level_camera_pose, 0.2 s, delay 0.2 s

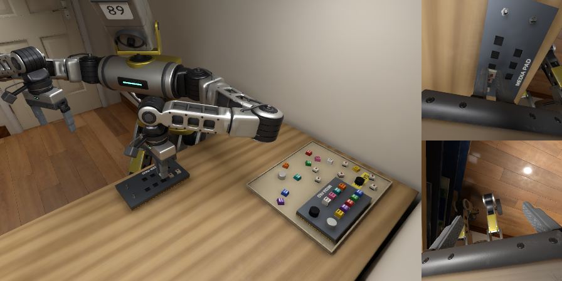R -497 425 663, 0 100 0, -95 0 32, 110. L -146 507 528, 0 100 0, -65 0 76, 14. Base. Camera 563, 0 59 80, 100 0 0
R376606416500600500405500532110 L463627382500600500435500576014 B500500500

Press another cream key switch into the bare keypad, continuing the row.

L463629382500600500435500576008
